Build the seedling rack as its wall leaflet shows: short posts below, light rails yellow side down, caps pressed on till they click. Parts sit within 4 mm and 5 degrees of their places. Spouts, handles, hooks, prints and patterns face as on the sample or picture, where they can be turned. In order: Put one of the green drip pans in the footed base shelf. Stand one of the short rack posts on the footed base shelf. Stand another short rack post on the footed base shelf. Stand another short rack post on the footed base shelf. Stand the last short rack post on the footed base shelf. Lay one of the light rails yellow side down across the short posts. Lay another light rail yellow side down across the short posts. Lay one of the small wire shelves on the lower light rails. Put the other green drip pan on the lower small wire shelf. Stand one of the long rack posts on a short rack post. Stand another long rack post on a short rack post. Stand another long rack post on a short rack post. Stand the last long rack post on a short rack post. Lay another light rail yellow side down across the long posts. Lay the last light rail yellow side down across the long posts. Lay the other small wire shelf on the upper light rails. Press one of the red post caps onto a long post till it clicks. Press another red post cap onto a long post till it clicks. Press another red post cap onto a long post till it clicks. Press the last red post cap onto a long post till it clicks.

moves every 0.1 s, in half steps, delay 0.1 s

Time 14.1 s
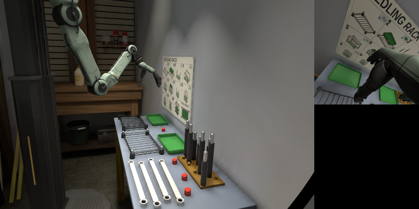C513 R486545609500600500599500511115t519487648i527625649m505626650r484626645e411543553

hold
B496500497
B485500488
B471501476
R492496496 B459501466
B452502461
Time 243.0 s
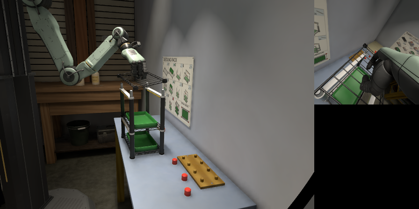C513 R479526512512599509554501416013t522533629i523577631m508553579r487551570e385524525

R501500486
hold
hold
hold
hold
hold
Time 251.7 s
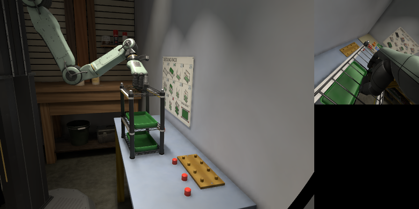C513 R479542509497600499543500410021t522528628i522584630m508553589r487548580e388523526

R498492504
R500484502
R500474500
R500462500
R500454500
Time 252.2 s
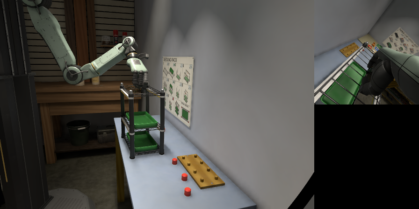C513 R479538509497600499543500410021t522528628i522584630m508553589r487548580e389522526

R500458500
R500470500
R500484500
hold
hold
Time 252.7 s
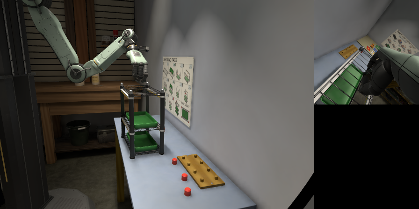C513 R479529510497600499543500410021t522528628i522584630m508553589r487548580e393520527

hold
Rt501498505i500505507m500500505
Rt501488516i501517517m499503524
Rt501476520i505531518m498527549
Rt500465514i505530511m500564553
Rt498473504i506521502m501561534
Rt497485499i505508499m502541510
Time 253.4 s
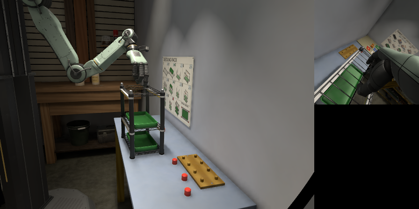C513 R479529510497600499543500410073t523504649i526616650m506578640r487548580e393520527

Rt497493498i503504499m501520500
hold
hold
Rt500499500
hold
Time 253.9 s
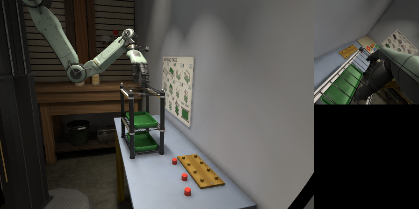C513 R479529510497600499543500410115t519487647i530625649m508625650r487548580e393520527

hold
hold
R510494510500498500500t500502501i500496501m500498500
R523488523498494498500t500505501i500492501m500495500
R540482540498488496500t500508501i500489501m500492500
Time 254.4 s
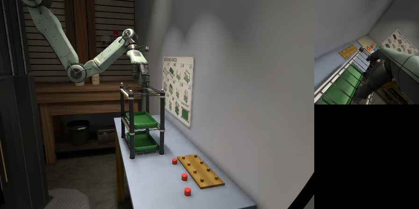C513 R480529510497600499543500410115t520487648i530625649m508625650r487548580e394520527

R552480554498484496500t500510501i500490500m500490500
R563486563498482496500t500510500i500490500m500489500
R569496571496480494500t500511500i500490500m500489500
R565512571496478492500t500511500i500489500m500489500
R559528571498476492500t500511500i500490500m500489500
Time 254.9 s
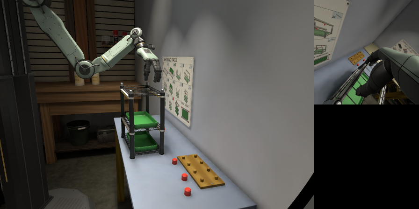C513 R495525525501600495556496417088t520502649i530607650m508610650r487548580e403514534

R551546570498476492500t500511500i500490500m500489500
R543560566496478492500t500510500i500490500m500489500
R535572563496478492500t500510500i500489500m500489500
R527580561498476494500t500509500i500489500m500489500
R520586555498476494500t500509500i500494500m500490500
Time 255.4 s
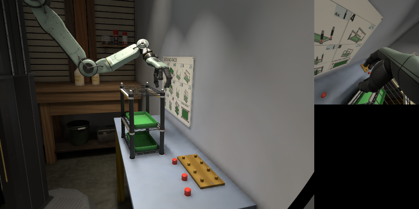C513 R509538544508599492572489431055t520518649i530591650m508593650r487548580e403513539

R516590549498478492500t500509500i500495500m500495500
R510592544498478492500t500503500m500497500
R506596542498478494500t500503500
R502598534498476494500t500503499i500498499m500497499r500500499
R497600526498476494500t500502500i501500500m500499500r500500499
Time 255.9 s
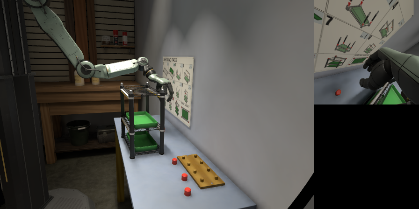C513 R513562557514599491584483449036t520528649i530583650m508583650r487548580e398516541

R493602520500476494500r500501500
R491602516500476494500i500501500r500500501
R486596511500478494500
R488584507500480494500
R490562502502486494500
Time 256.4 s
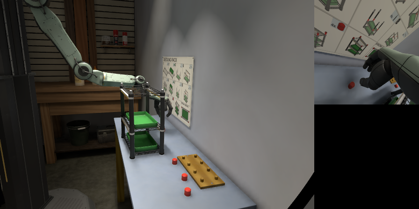C513 R512589563520598492592479469034t520530649i531582650m508583650r487548580e395518540

R492540500502490496500
R494520498
R498506498
hold
hold
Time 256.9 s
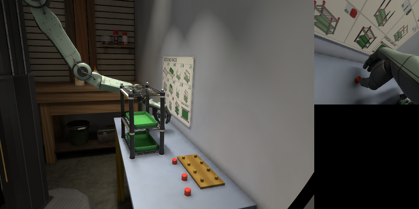C513 R511599564523597494594476476034t520530649i530582650m508583650r487548580e394518539

hold
R500514500
R500526502
R502536502
R502540502
R500534500
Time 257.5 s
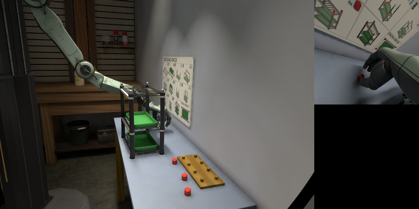C513 R511605564523597494594476476034t520530649i530582650m508583650r487548580e398516541

R498524500
hold
R500502500
hold
hold
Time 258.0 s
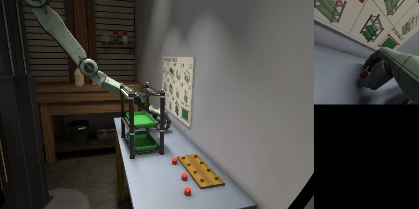C513 R511609564523597494594476476034t520530649i530582650m508583650r487548580e402513543

R500500500t500503500i500499500m500498500
Rt500506500i500496500m500495500
hold
Rt500505500i500496500m500495500
Rt500505500i500496500m500495500
Rt499505500i500496500m500495500
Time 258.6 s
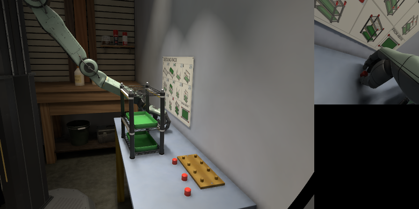C513 R511609564523597494594476476023t520535649i530578650m508577650r487548580e403513543

Rt499505500i500495500m500495500
Rt499500500i500495500m501500500
Ri500495500
Rt501506498i500499499m500497498r500500499
Rt502513497i499498499m499493498r500500497
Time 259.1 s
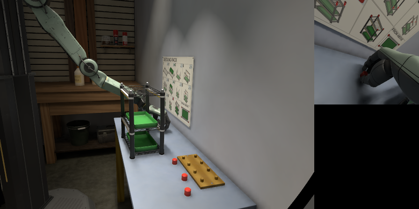C513 R511609564523597494594476476018t519537649i531573650m508575650r487548580e403513543

Rt502515496m499493498r500500496
Rt501513497i499496499
Ri499495498m500493497r500500496
Ri499494498
Rr500500497
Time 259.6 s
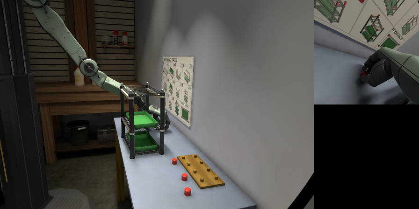C513 R511609564523597494594476476014t520540649i530574650m508574650r487548576e402513543

Rt501512496r500501497
R500498500t501513496r500501497
R500488500m500493497r500501497
R500476500r500501497
R500460500500498500500t500513496m500492497r500501497
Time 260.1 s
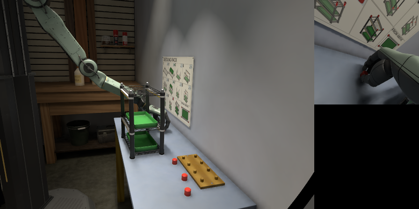C513 R511608564523597494594476476014t520540649i530574650m508574650r487549571e401514542

R498444500t500514496i499494498r500501498
R496432502498496500500r500502499
R492426506498494502500t501515495i499493498m499491497
R488420511500492502500
R483414513500490502500
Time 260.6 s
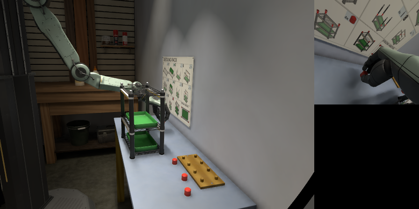C513 R510593565523597494595476479014t520540649i530573650m508574650r487552568e391520538

R475410513498490502500m500491496
R469406513498488502500t500509498i500496499m500493497
R463404514498484504500t500504499i500498499m500496498r500499501
R456404508498482504500r500498503
R452406502500482504500
